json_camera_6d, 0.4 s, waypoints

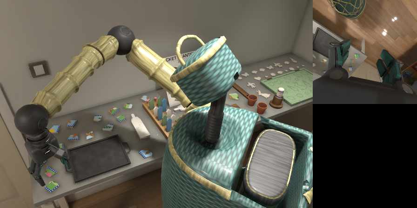R -346 222 887, 1 78 63, -70 45 -55, 82. Base. Camera 1057, -1 -78 -63
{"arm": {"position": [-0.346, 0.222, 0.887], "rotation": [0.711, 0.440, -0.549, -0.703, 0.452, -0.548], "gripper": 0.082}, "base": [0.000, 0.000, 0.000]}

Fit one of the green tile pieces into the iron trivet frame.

{"arm": {"position": [-0.388, 0.256, 0.985], "rotation": [0.254, 0.611, -0.750, -0.967, 0.165, -0.193], "gripper": 0.072}, "base": [0.000, 0.000, 0.000]}
